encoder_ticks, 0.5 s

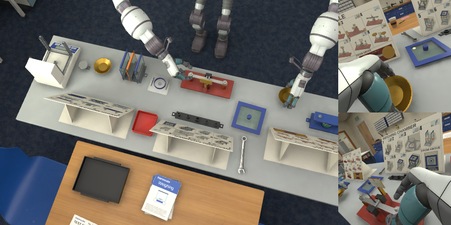R joints 93 45 -84 98 95 -24 41, 747 21 123, -25 77 -59, 96 28 -4, 26, tips 22 26 153, 22 90 155, 8 54 93. L joints 111 80 -107 90 88 -28 21, 713 587 53, 3 -20 -98, -100 -10 -1, 99, tips 21 0 154, 30 -121 155, 6 -119 154. Torso joints 441. Base. Camera 1622 269 1933, -32 -15 -94, -28 96 -6
3106,2556,1094,3158,3134,1780,2513,26,22,26,153,22,90,155,8,54,93,3309,2961,828,3073,3046,1733,2283,99,21,0,154,30,-121,155,6,-119,154,441,0,0,2048

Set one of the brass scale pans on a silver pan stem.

3110,2557,1094,3161,3131,1779,2519,26,22,26,153,22,89,154,8,54,93,3376,2932,818,3183,2963,1673,2374,85,22,-19,155,29,-106,156,5,-115,155,439,0,0,2048
